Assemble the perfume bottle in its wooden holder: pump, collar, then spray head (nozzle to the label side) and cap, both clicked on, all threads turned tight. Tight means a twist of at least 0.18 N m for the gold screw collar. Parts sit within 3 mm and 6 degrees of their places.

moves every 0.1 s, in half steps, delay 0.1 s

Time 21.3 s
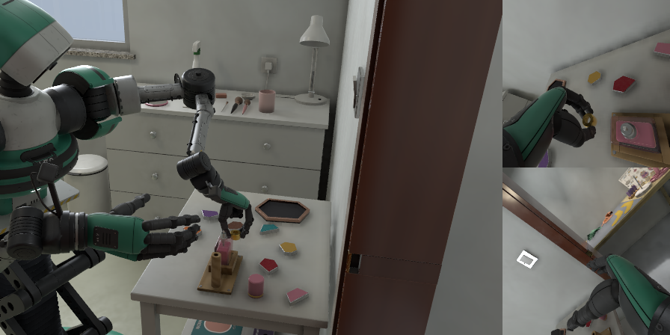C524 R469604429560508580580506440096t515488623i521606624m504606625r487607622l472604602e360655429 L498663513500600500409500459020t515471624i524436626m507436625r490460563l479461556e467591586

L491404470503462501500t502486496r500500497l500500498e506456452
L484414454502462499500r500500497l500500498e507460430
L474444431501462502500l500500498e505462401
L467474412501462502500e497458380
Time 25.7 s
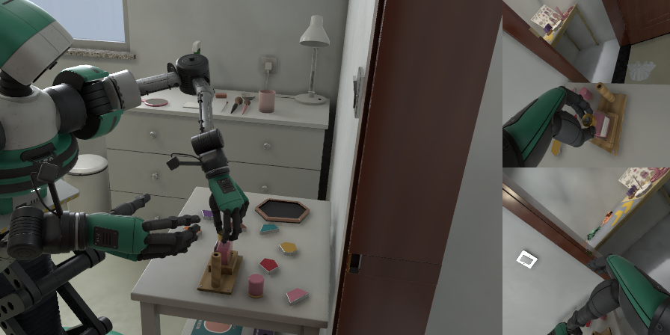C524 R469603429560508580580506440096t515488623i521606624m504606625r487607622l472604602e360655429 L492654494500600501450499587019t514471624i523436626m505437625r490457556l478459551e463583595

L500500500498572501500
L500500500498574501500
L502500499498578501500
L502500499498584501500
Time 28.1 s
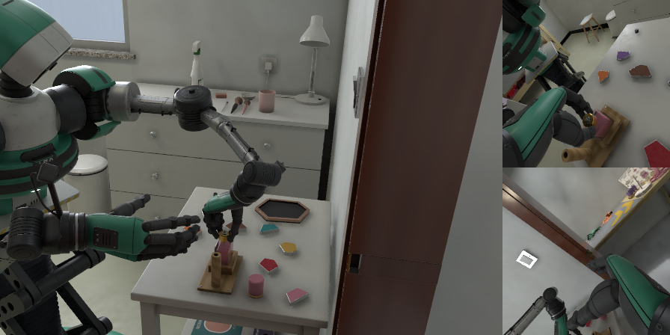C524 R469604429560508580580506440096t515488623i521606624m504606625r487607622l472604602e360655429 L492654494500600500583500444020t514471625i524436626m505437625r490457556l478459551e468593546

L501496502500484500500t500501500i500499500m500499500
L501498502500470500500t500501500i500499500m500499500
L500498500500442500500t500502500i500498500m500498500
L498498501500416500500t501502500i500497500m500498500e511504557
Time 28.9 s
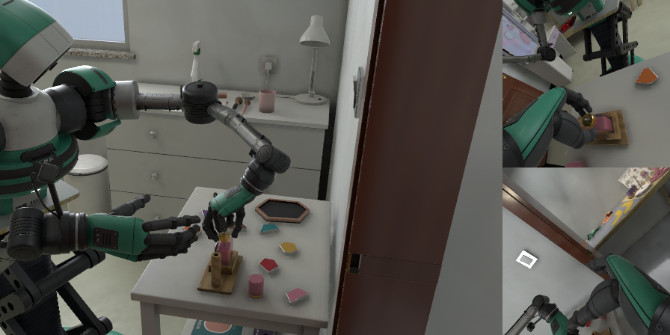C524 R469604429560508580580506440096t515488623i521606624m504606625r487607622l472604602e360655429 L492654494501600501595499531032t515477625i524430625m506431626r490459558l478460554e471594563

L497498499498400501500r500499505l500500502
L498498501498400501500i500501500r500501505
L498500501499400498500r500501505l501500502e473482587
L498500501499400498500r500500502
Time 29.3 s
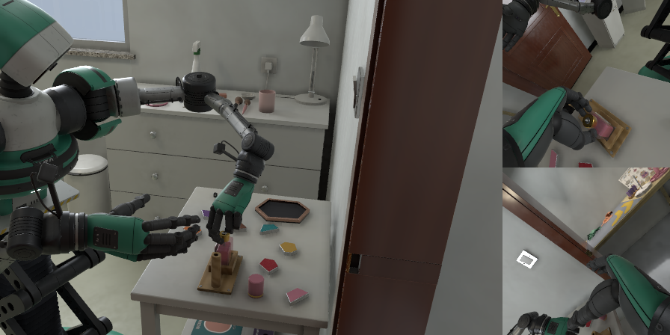C524 R469604429560508580580506440096t515488623i521606624m504606625r487607622l472604602e360655429 L492654494500600501548499588031t515476624i524430625m506430626r490459564l478460556e468593583

L496498500497410499500r500500501l500500502
L495500499498420501500l500500502e482468532
L499500498500426500500
L499498498502428499500e492490510
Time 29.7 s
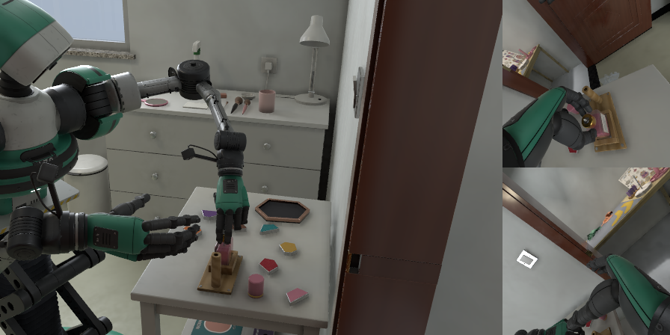C524 R469604429560508580580506440096t515488623i521606624m504606625r487607622l472604602e360655429 L492654494499600500484500599031t515476624i524431625m506430626r490460566l478461559e463587595

L497500499502430499500e498514508
L500500500500422500500e505526497
L500498500499412498500
L500500500502406499500
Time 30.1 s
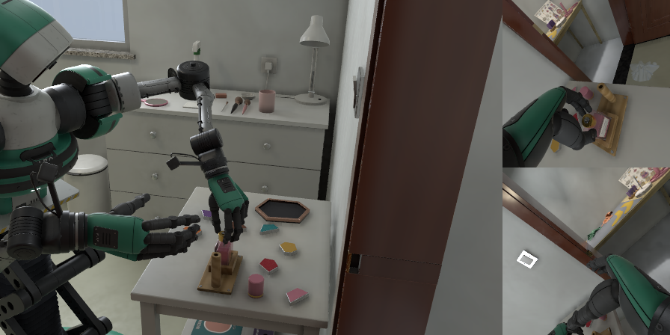C524 R469604429560508580580506440096t515488623i521606624m504606625r487607622l472604602e360655429 L491654494499600500433499574031t515476624i524431625m506430626r490460566l478461559e463587596

L502498499502402499500
L502500499502400499500e526488416
L502500499503398498500
L500500500504398500500e518490400
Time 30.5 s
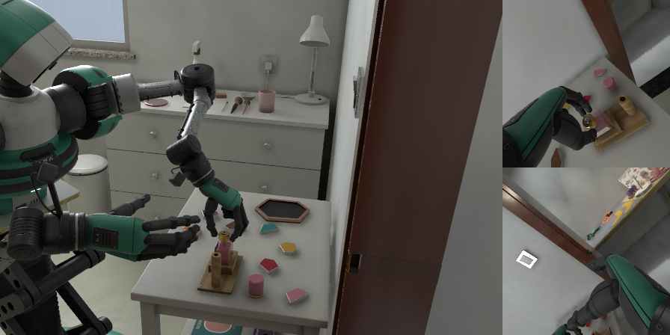C524 R469604429560508580580506440096t515488623i521606624m504606625r487607622l472604602e360655429 L492654494500600499401500510031t515476624i524431625m507430626r490460566l478461559e467587584

L497502499503400501500
L500500500503400501500e506504410
L498500501504400502500e499494409
L497500499504400502500e489470413
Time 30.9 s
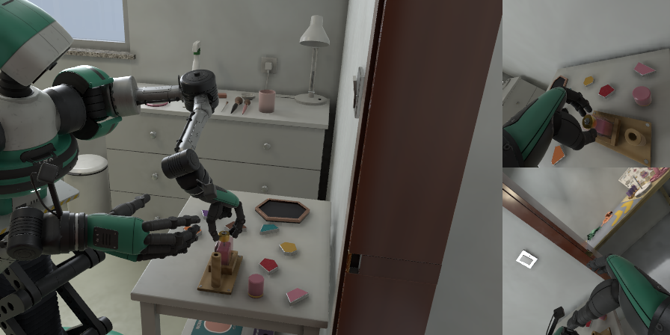C524 R469604429560508580580506440096t515488623i521606624m504606625r487607622l472604602e360655429 L492654494501600499421500439031t515476624i524431625m507430626r490460566l478461559e470587564

L497500499504400502500e483466419
L497498499503418501500e484476439
L498496501501458502500
hold
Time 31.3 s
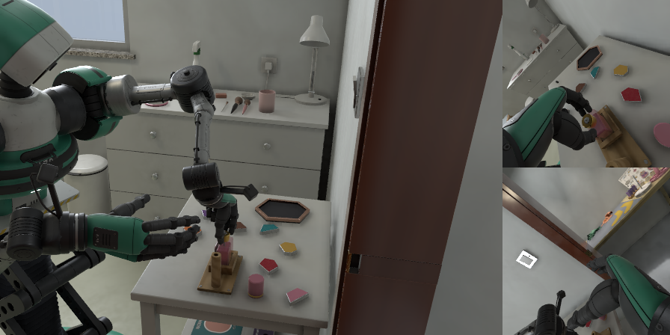C524 R469604429560508580580506440096t515488623i521606624m504606625r487607622l472604602e360655429 L492654493501600500473500404031t515476624i524431625m506430626r490460566l478461559e467581548

hold
hold
L499500498500500500500
Lt500499500i500501500m500503499
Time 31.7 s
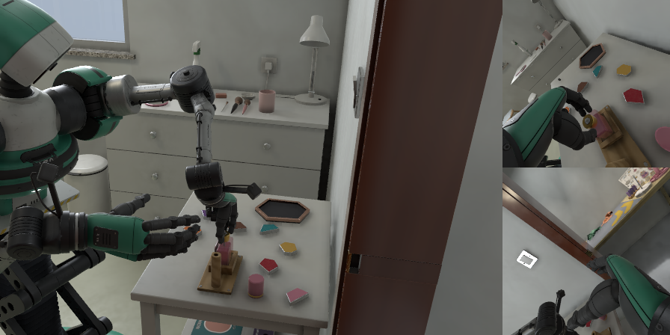C524 R469604429560508580580506440096t515488623i521606624m504606625r487607622l472604602e360655429 L492654494500600500474500403031t515476624i524431625m506430626r490460566l478461559e467581547

Lt500496500i500504500m500506499
L498500501
L498500501500502500500t500496500i500504500m500505500
L500500500500504500500t500496500i500504500m500504500
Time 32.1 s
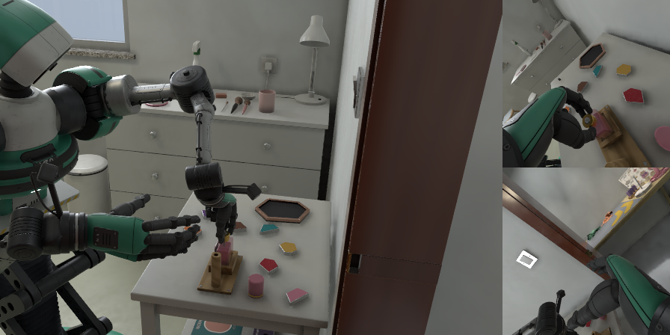C524 R469604429560508580580506440096t515488623i521606624m504606625r487607622l472604602e360655429 L492654494500600500474500403024t515473624i524434625m507435625r490460566l478461559e467581547

L500500500500506500500t500501500i500504500m500499500
L500500500500510500500i500505500
L500500500500520500500t500496499i499501499m500502499
L500500500500532500500t501491498i499503499m500505499r500500498l501500499e499486514
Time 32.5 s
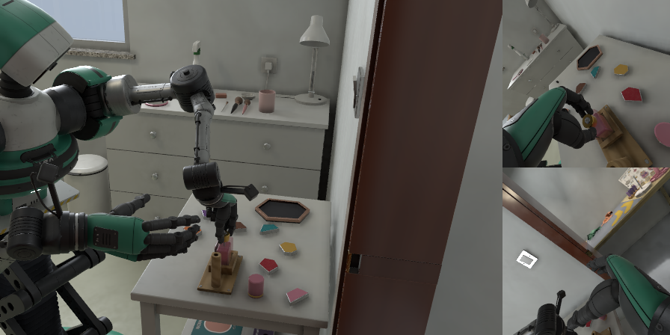C524 R469604429560508580580506440096t515488623i521606624m504606625r487607622l472604602e360655429 L492654494500600500468500405023t515474624i524437626m507435625r490460566l478461559e467581548

L497500499500558500500i499502499r500500497l501500497
L497500499500584500500t500492498i499504499e500472547
L498500501498596501500t500491498m499505498r500500497
L498500501498598501500t499490498i499506498m499506498r500500497l500500498e500482577
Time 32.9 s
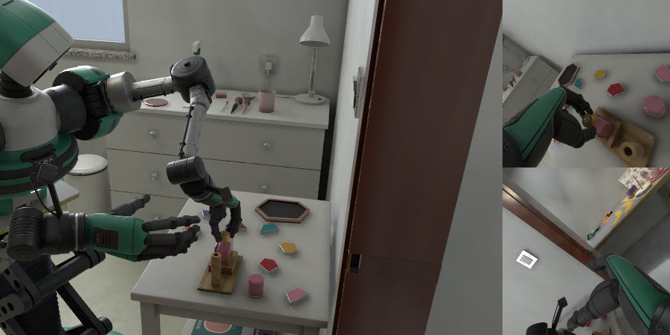C524 R469604429560508580580506440096t515488623i521606624m504606625r487607622l472604602e360655429 L492654493500600500426500433020t516471624i524436625m507436625r490460563l479461556e467577554

L498500501497598499500t499489497l500500498
L498500501497598499500t499488497m500506498r500500497l500499498e493494589
L496500500498598501500l500499498e493518596
L497500499498598501500r500499497l500499498
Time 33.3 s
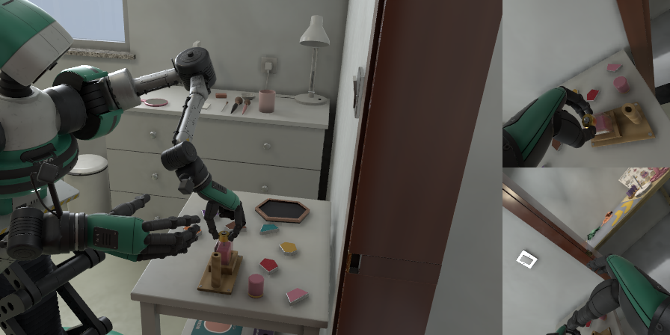C524 R469604429560508580580506440096t515488623i521606624m504606625r487607622l472604602e360655429 L491654494500600500400500501019t515471624i523437625m506437625r491460560l479460554e467574571

L500500500498598501500l500499498
L498500501497598499500e482538581
L498500501497590499500r499499498l500499498
L501500502498580501500
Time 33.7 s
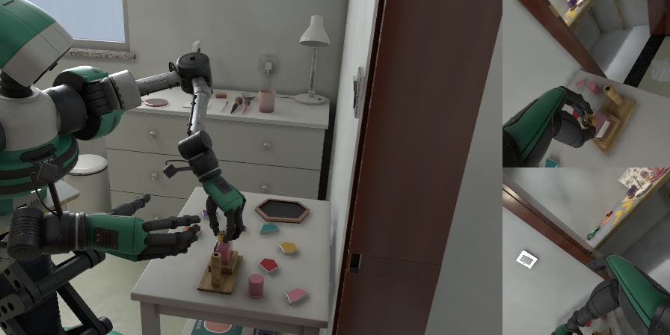C524 R469604429560508580580506440096t515488623i521606624m504606625r487607622l472604602e360655429 L491654494500600501427500568019t515471624i523437625m506437625r491459557l478459552e464581590

L501500502499576503500
L501498502497574502500t499489497r500498499
L503498501496572500500
L503498501497574499500
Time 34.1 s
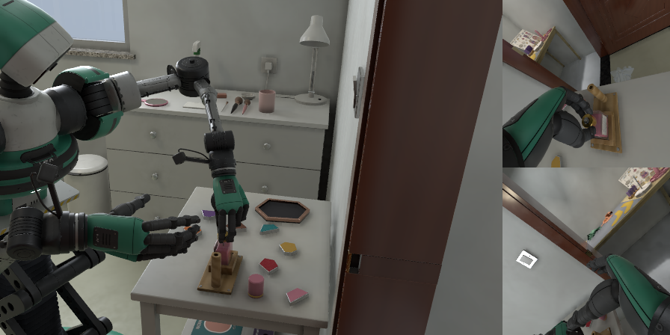C524 R469604429560508580580506440096t515488623i521606624m504606625r487607622l472604602e360655429 L491654494500600500475500597019t515471624i523437625m506437625r490457556l478458551e463585596

L500498500500578500500
L500498500500584500500
L500498500498592501500
L500498500498596501500e525518426
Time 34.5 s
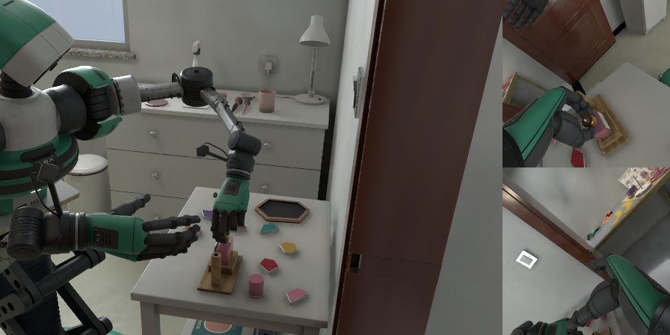C524 R469604429560508580580506440096t515488623i521606624m504606625r487607622l472604602e360655429 L492655494500600501534499594019t515471624i524437625m506437625r490457555l478458550e466591591

L500498500499598498500
L502498499499600498500e519506404
L500498500500600500500
L500498500502600499500
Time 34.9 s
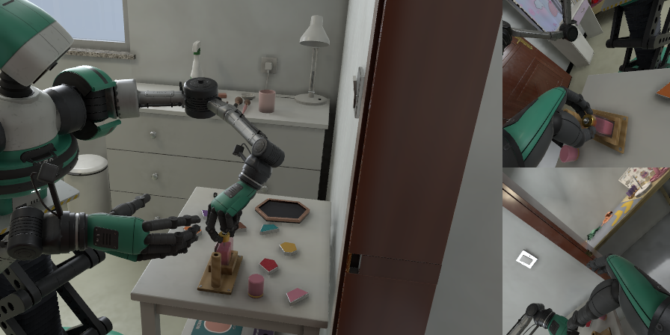C524 R469604429560508580580506440096t515488623i521606624m504606625r487607622l472604602e360655429 L492655494500600499589500546019t515471624i524437625m506437625r490457555l478458550e470594574

L500500500502600499500e498498401
L502500499502600499500m500507497
L502498499502600496500
L500498500502590496500e488490442
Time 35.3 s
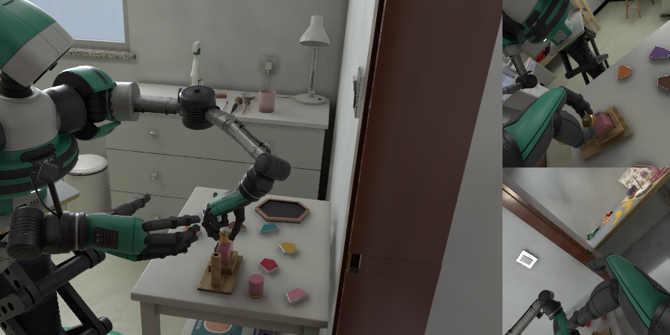C524 R469604429560508580580506440096t515488623i521606624m504606625r487607622l472604602e360655429 L492655494499600498596501474019t515471624i524437625m506437625r490457555l478458550e470595553

L501498502503554498500
hold
hold
hold
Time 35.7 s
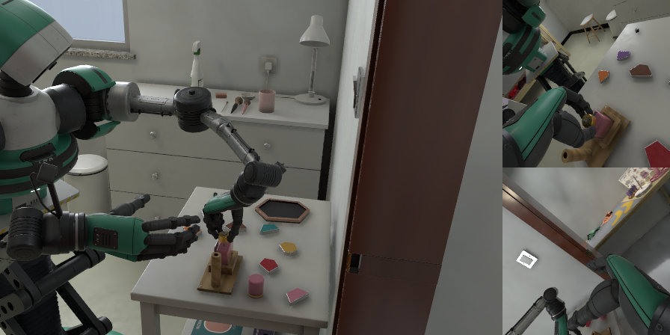C524 R469604429560508580580506440096t515488623i521606624m504606625r487607622l472604602e360655429 L491655494499600500583501444019t515471624i524437625m506437625r490457555l478458550e468594546

hold
L500498500499496498500t499492498i500503499m500505498
L500498500500492500500t500498500i500501500m500501500
L501498502500484500500t500501500i500499500m500499500
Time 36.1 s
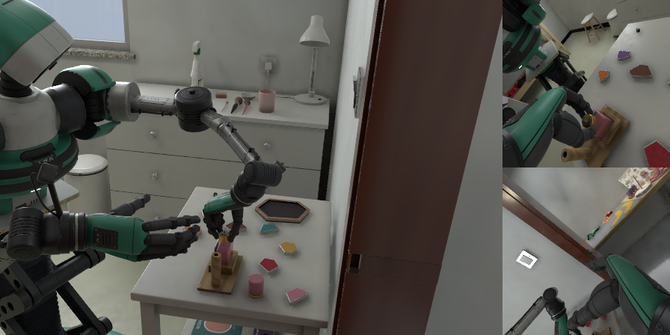C524 R469604429560508580580506440096t515488623i521606624m504606625r487607622l472604602e360655429 L492655494500600500584500446020t514472624i524437625m506437625r490457555l478458550e468594546

L500498500500472500500t500501500i500498500m500499500
L500500500500442500500t500502500i500498500m500498500
L500500500502414499500t500502500i500498500m500498500e509500558
L499500503500402500500t500503500i499497500m500497500
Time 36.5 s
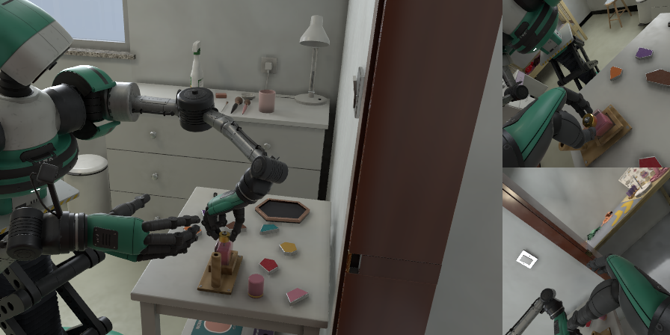C524 R469604429560508580580506440096t515488623i521606624m504606625r487607622l472604602e360655429 L492655494500600500597500476024t514474624i524434625m506434626r490457555l478458550e469595550

L499498503500400500500
L498498501498400501500e499494602
L497498502498400501500m500498500r500501501l500501501
L497498502500400500500t501500500i501499500r500501502l501503503
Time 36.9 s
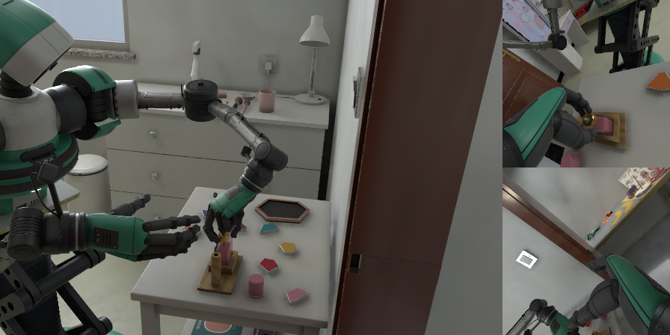C524 R469604429560508580580506440096t515488623i521606624m504606625r487607622l472604602e360655429 L492655494500600501587499549029t514476624i523432625m506432626r490457555l478458550e471594568

L498498501500400500500r500502506l500501504e479486592
L498500501498398501500r500501504l500501503
L497500499497400499500r500501506l500501506
L497500499499410498500r500501505e476470552
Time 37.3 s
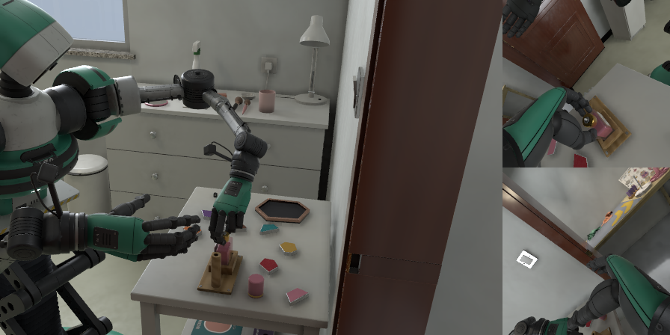C524 R469604429560508580580506440096t515488623i521606624m504606625r487607622l472604602e360655429 L492655494500600501530499595031t515476624i524431625m506430626r490459561l478460555e467592588

L497498499499422498500r500501505l501500504
L497498499500426500500r500500502
L497502499500428500500r500500501e493492511
L497500499500428500500e498514508
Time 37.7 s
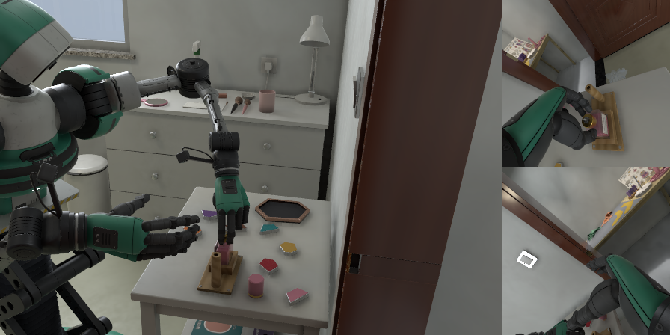C524 R469604429560508580580506440096t515488623i521606624m504606625r487607622l472604602e360655430 L491654494500600501471499596031t515476624i524431625m506430626r490460566l479461559e463586596

L500500500500422500500e505528497
L502498499502410499500
L502498499502402499500
L500500500502400499500
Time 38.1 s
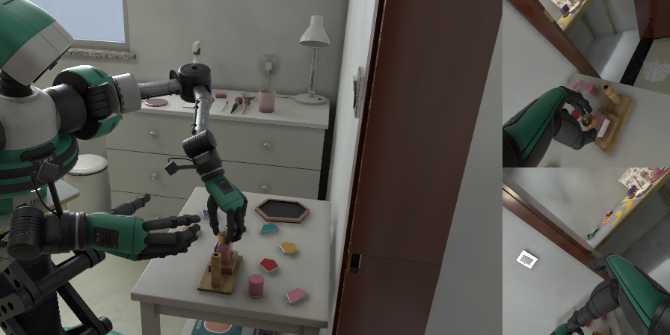C524 R469604429560508580580506440096t515488623i521606624m504606625r487607622l472604602e360655429 L491654494499600500421499561031t515476624i524431625m506430626r490460566l479461559e464589594

L500500500502398499500e526492416
L502500499503398498500
L500500500504400500500e517488398
L498500501503400501500
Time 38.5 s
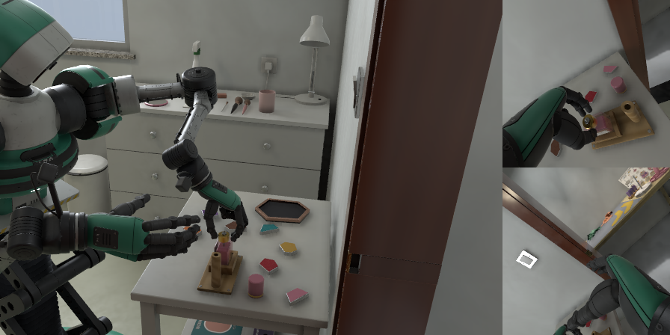C524 R469604429560508580580506440096t515488623i521606624m504606625r487607622l472604602e360655429 L492654494500600499401500489031t515476624i524431625m506430626r490460566l479461559e469588578

L500498500503400501500e506506410
L497502499504400502500e499496409
L497502499504400502500e489470413
L498498501504400502500e481456415
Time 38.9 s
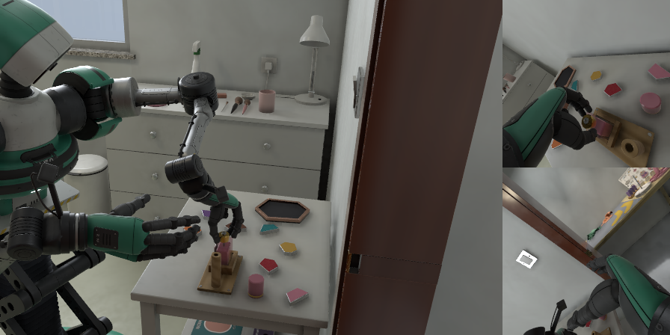C524 R469604429560508580580506440096t515488623i521606624m504606625r487607622l472604602e360655429 L492655493500600499435499424031t515476624i524431625m506430626r490460566l479461559e470587559

L498496501503422501500e482466440
L497496499501462502500
L498500501501490502500
hold
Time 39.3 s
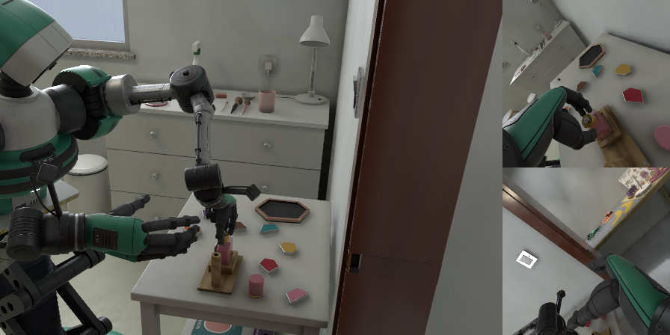C524 R469604429560508580580506440096t515488623i521606624m504606625r487607622l472604602e360655429 L492654494500600500475500403031t515476624i524431625m506430626r490460566l479461559e467581547

hold
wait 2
L499500498
hold
hold
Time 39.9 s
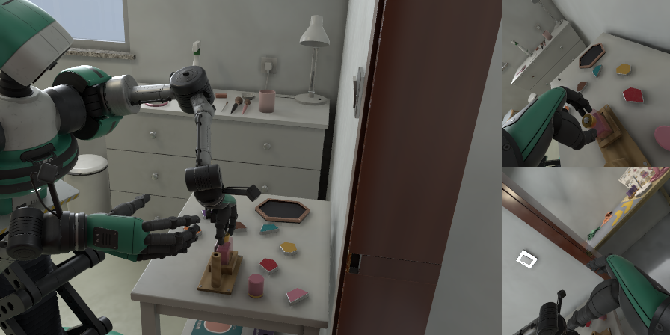C524 R469604429560508580580506440096t515488623i521606624m504606625r487607622l472604602e360655429 L492655493500600500474500403031t515476624i524431625m506430626r490460566l479461559e467581547

hold
L497500499t500495500i500504500m500505500
hold
L497500499500502500500i500504500m500506500
L500498500500504500500t500496500i500505500m500503500
L500498500500506500500t500498500i499501500m500502499
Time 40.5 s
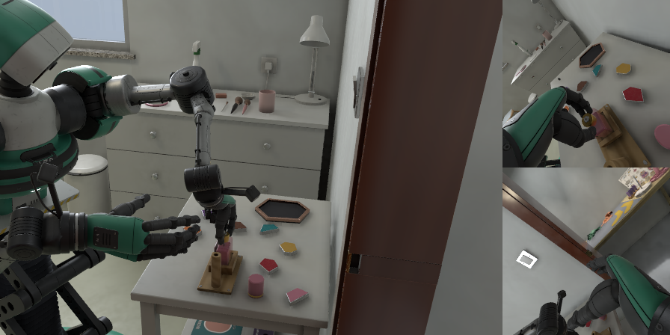C524 R469604429560508580580506440096t515488623i521606624m504606625r487607622l472604602e360655429 L491655493500600500474500404023t515472624i524434625m506434626r490460566l479461559e467581547

L497500499500510500500t500493498i499503499m500504498r500500498l500500499
L497500499500520500500t501489496i499504498m500505497r500500497l500500497e499488505
L500500500500536500500t500492498i499504499m500504498
L500498500498562501500r500500497l501500497
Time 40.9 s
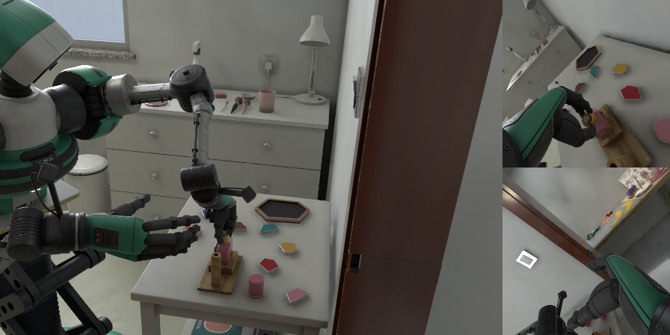C524 R469604429560508580580506440096t515488623i521606624m504606625r487607622l472604602e360655429 L491655493500600500465500406021t516470624i524434625m506435625r490460564l479461558e467580547

L498498501498586501500i499505499m500504499r500500497l501499498e502472553
L498500501497596499500l501499498
L498500501497598499500t499491497i500506498m500505498r500500497l500500498
L497500499500598500500t499490497l500500498e497486579
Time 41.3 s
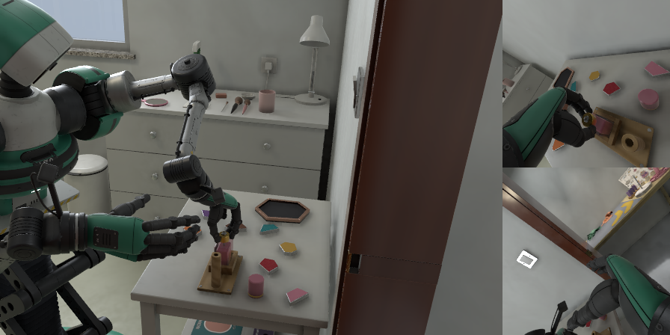C524 R469604429560508580580506440096t515488623i521606624m504606625r487607622l472604602e360655429 L491655493500600500419500441021t516470624i523434625m506435625r490460561l479460555e467575558

L497500499500598500500r500499497l500500498
L497500499498598501500l500499498e494520597
L498500501498598501500
L498500501498598501500r499499499l500499499e487544597
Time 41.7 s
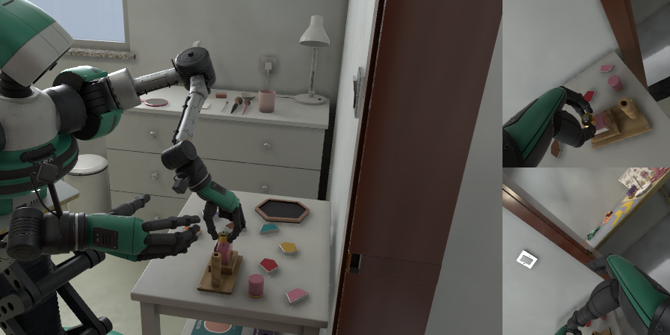C524 R469604429560508580580506440096t515488623i521606624m504606625r487607622l472604602e360655429 L491655493500600501401500512020t515470624i524435625m506435625r491459558l479460552e467575577

L498500501498596501500
L500500500498588501500
L500500500497580502500r500499499l500499499
L500500500497576502500
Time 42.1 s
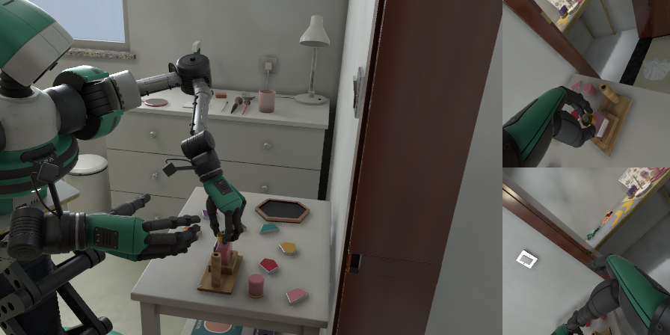C524 R469604429560508580580506440096t515488623i521606624m504606625r487607622l472604602e360655429 L491655493500600501433499574020t515470624i524435625m506435625r490458557l478459552e464582593

L500500500497572499500
L502500499497572499500
L503500501498574501500
L501500502500580500500
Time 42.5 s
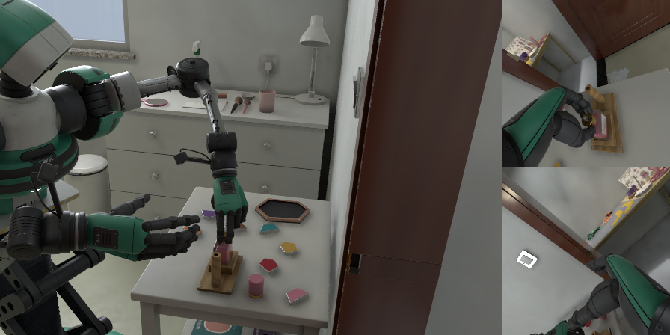C524 R469604429560508580580506440096t515488623i521606624m504606625r487607622l472604602e360655429 L491655494500600500482500598020t515470624i524435625m506436625r490458556l478458551e463586595

L500498500500584500500
L499498498498592501500e523520442
L499498498498598501500
L499498498498600501500
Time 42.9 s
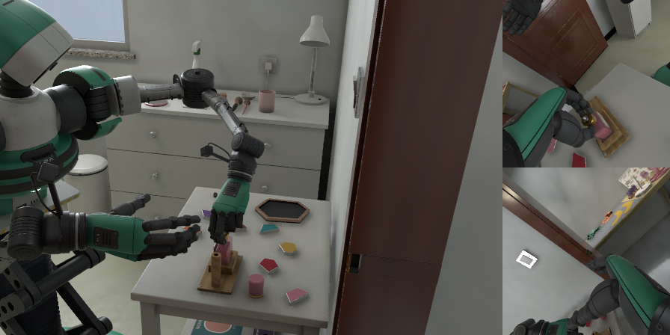C524 R469604429560508580580506440096t515488623i521606624m504606625r487607622l472604602e360655429 L491655494500600500543500590020t515470624i524435625m506436625r490458556l478458551e467592587

L500500500500600500500e519510404
L500498500500600500500
L499498498502600499500
L499498498502600499500e496498402
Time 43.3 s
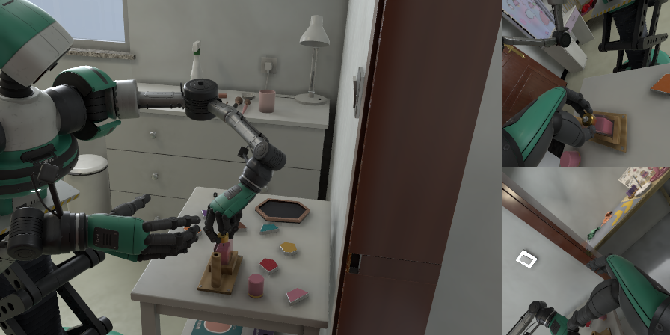C524 R469604429560508580580506440096t515488623i521606624m504606625r487607622l472604602e360655429 L491655494500600499593500537020t515470624i524435625m506435625r490458556l478458551e471595568

L500498500502600499500
L500498500502600499500
L500498500503588498500e486490443
L500498500503550498500
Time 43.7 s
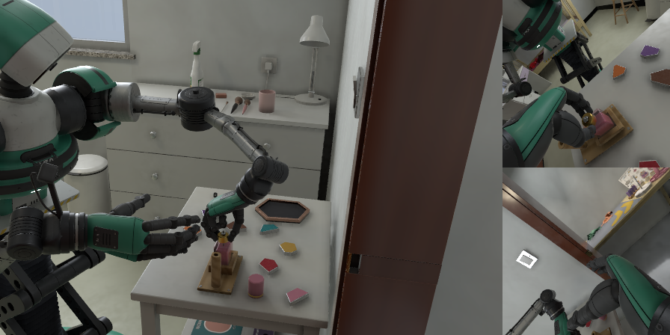C524 R469604429560508580580506440096t515488623i521606624m504606625r487607622l472604602e360655429 L491655493499600498593500464020t515470624i524435625m506435625r490458556l478458551e469595549

L499498503503518498500
L499498503t499493498i499504499m500504499r500499499
Lt499494498m500503499
hold
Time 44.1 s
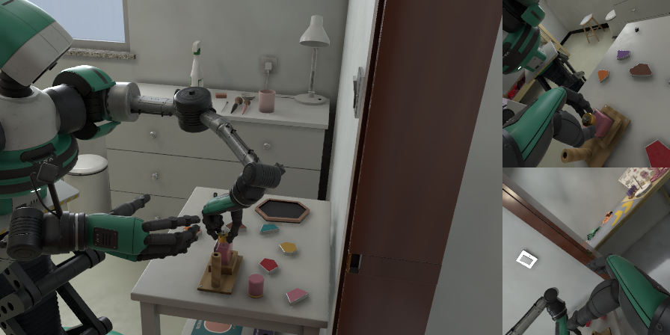C524 R469604429560508580580506440096t515488623i521606624m504606625r487607622l472604602e360655429 L491655493500600500582500443020t516470624i524435625m506435625r490457556l478458551e468594545

Li499503499m500503499
L501496502
hold
hold
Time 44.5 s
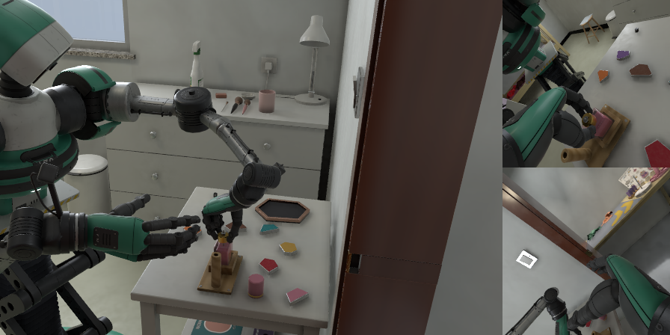C524 R469604429560508580580506440096t515488623i521606624m504606625r487607622l472604602e360655429 L491655493500600500582500443021t515471624i524435625m506435625r490457555l478458551e468594545

L498498501500496500500t499494499
L498498501500490500500t500497500i500501500m500501500
L498498501500482500500t500501500i500499500m500499500
L500496500500472500500
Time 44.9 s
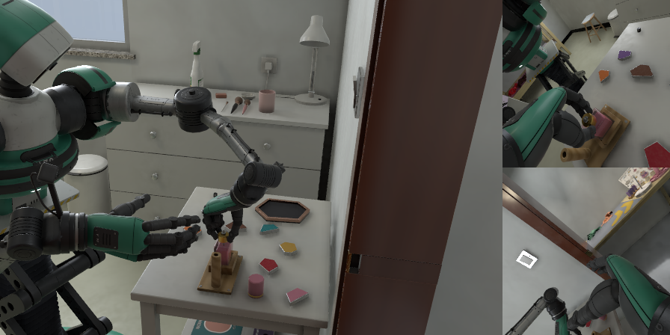C524 R469604429560508580580506440096t515488623i521606624m504606625r487607622l472604602e360655429 L491655494500600500584500446021t515471624i524435625m506435625r490457555l478458551e469594546

L500498500500444500500t500502500i500498500m500498500
L498498501500416500500t500502500i500498500m500498500e510502559
L499500503500402500500i500498500m500498500
L499500503500400500500i500499500e505498596
